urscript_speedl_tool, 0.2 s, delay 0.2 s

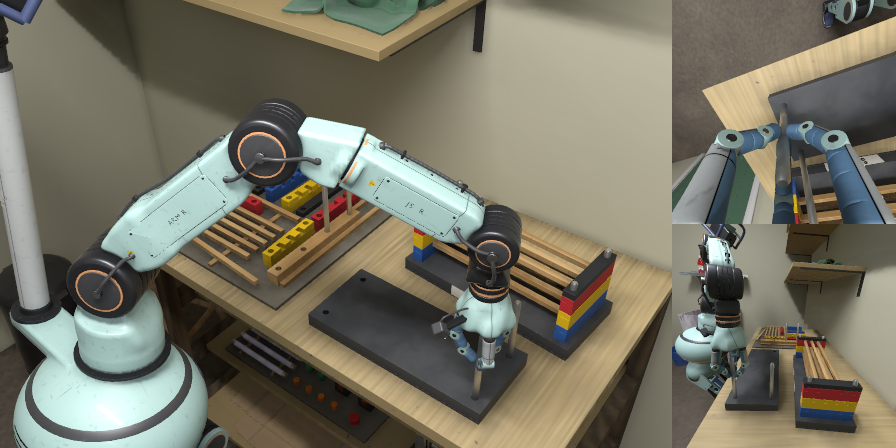R 200 900 786, 0 100 -1, -2 1 100, 8, tips 0 -12 145, 10 6 145, -10 6 145. Base. Camera 1033, -2 61 79, 100 4 0

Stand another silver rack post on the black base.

speedl(in_tool([0.001, 0.000, 0.039, 0.00, 0.00, 0.00]), a=5)
rq_move(255)
set_thumb([0.000, 0.000, 0.000])
set_index([0.000, 0.000, 0.000])
set_middle([0.000, 0.000, 0.000])
set_base([0.000, 0.000, 0.00])
